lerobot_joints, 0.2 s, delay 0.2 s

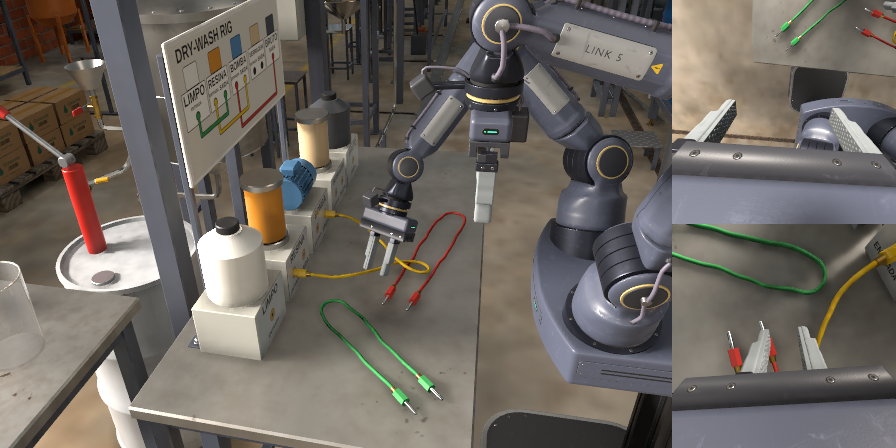R joints -20 46 0 99 3 22 -50, 506 36 912, 20 43 -88, 90 -43 0, 32. L joints 7 -9 10 83 -19 106 -2, 308 323 1259, 0 0 -100, 0 -100 0, 110. Torso joints 530. Base. Camera 329 1026 1623, 22 -83 -51, -97 -23 -5
{"right_j1.pos": -19.6, "right_j2.pos": 46.3, "right_j3.pos": 0.3, "right_j4.pos": 98.7, "right_j5.pos": 2.9, "right_j6.pos": 21.9, "right_j7.pos": -49.8, "right_grip.pos": 29, "left_j1.pos": 6.6, "left_j2.pos": -9.2, "left_j3.pos": 9.7, "left_j4.pos": 83.2, "left_j5.pos": -19.2, "left_j6.pos": 106.1, "left_j7.pos": -2.3, "left_grip.pos": 100, "t1.pos": 530.1, "forward.pos": 0.0, "left.pos": 0.0, "turn_left.pos": 0.0}

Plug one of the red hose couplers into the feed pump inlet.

{"right_j1.pos": -12.4, "right_j2.pos": 46.2, "right_j3.pos": 7.6, "right_j4.pos": 100.9, "right_j5.pos": 0.0, "right_j6.pos": 25.2, "right_j7.pos": -61.1, "right_grip.pos": 29, "left_j1.pos": 6.6, "left_j2.pos": -9.2, "left_j3.pos": 9.7, "left_j4.pos": 83.2, "left_j5.pos": -19.3, "left_j6.pos": 106.1, "left_j7.pos": -2.3, "left_grip.pos": 100, "t1.pos": 530.2, "forward.pos": 0.2, "left.pos": 0.0, "turn_left.pos": 0.0}
